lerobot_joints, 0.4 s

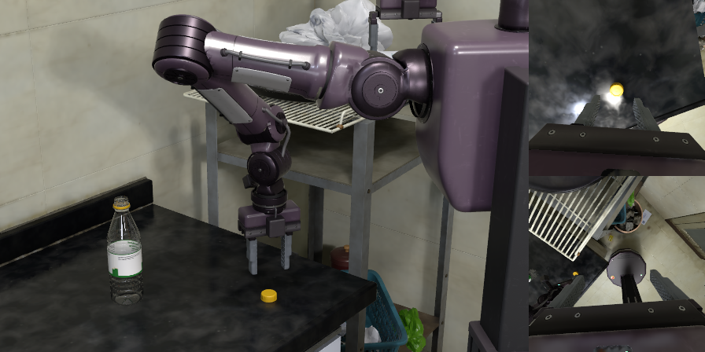R joints 141 -8 -110 74 -80 56 168, 435 89 443, 0 0 -100, 0 -100 0, 110. L joints -6 104 -33 130 -50 -13 137, 262 374 74, 0 0 -100, 25 -97 0, 55. Torso joints 781. Camera -1259 528 850, 93 -9 -36, -9 -100 0
{"right_j1.pos": 141.2, "right_j2.pos": -8.0, "right_j3.pos": -110.3, "right_j4.pos": 74.4, "right_j5.pos": -79.7, "right_j6.pos": 56.0, "right_j7.pos": 167.9, "right_grip.pos": 100, "left_j1.pos": -5.8, "left_j2.pos": 103.6, "left_j3.pos": -33.3, "left_j4.pos": 130.1, "left_j5.pos": -50.5, "left_j6.pos": -12.8, "left_j7.pos": 136.6, "left_grip.pos": 50, "t1.pos": 781.5}

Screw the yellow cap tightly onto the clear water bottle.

{"right_j1.pos": 141.2, "right_j2.pos": -8.0, "right_j3.pos": -110.4, "right_j4.pos": 74.3, "right_j5.pos": -79.7, "right_j6.pos": 56.0, "right_j7.pos": 167.9, "right_grip.pos": 100, "left_j1.pos": -6.1, "left_j2.pos": 103.1, "left_j3.pos": -33.6, "left_j4.pos": 129.9, "left_j5.pos": -50.2, "left_j6.pos": -13.2, "left_j7.pos": 136.8, "left_grip.pos": 50, "t1.pos": 781.4}
